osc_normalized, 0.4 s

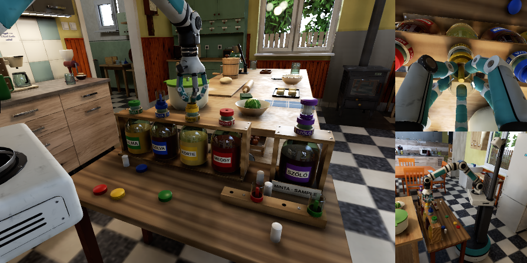R 668 184 290, 0 0 -100, 46 89 0, 30, tips 0 -22 145, 22 -7 145, 13 19 146, -13 19 145, -21 -7 145. Base. Camera 117 -390 491, 65 65 -40, 69 -72 -3

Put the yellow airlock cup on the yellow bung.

[-0.007, -0.001, -0.004, 0.000, 0.000, 0.000, 0.62, 0.000, -0.225, 0.162, 0.264, -0.082, 0.243, 0.171, 0.243, 0.270, -0.167, 0.233, 0.257, -0.264, -0.093, 0.249, 0.000, 0.000, 0.000]
